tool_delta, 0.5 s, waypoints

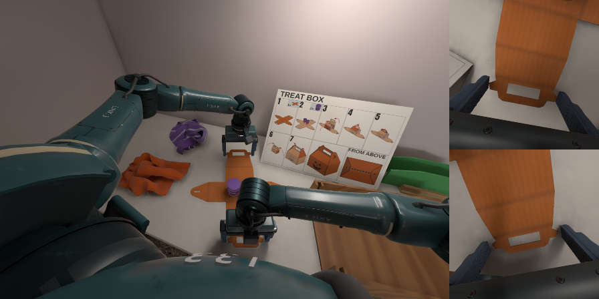R 60 494 177, 1 100 0, 100 -1 1, 110. L 58 458 490, 0 100 1, -100 0 0, 105. Base. Camera 511, 0 67 74, 100 0 0

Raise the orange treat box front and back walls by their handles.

R500500510500500500500 L500500500500500500495 B500500500
